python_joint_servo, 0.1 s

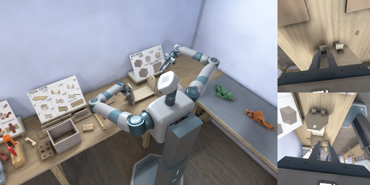R joints 105 74 -100 98 131 -76 -67, 553 -373 1182, 3 64 -77, -100 5 0, 30. L joints 73 20 -91 90 82 -65 -23, 604 -43 914, -2 -34 -94, 100 -4 0, 25. Torso joints 813. Base. Camera -495 649 2342, 57 -41 -71, -57 -82 3
right.servo_j([1.831, 1.287, -1.751, 1.705, 2.284, -1.322, -1.177])
right.gripper.move(0.030)
left.servo_j([1.281, 0.341, -1.593, 1.568, 1.429, -1.130, -0.405])
left.gripper.move(0.025)
torso.move(0.813)
base.move(0.000, 0.000, 0.000)

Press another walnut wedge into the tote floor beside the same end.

right.servo_j([1.830, 1.287, -1.752, 1.705, 2.284, -1.321, -1.178])
left.servo_j([1.278, 0.337, -1.594, 1.562, 1.428, -1.129, -0.407])
left.gripper.move(0.035)
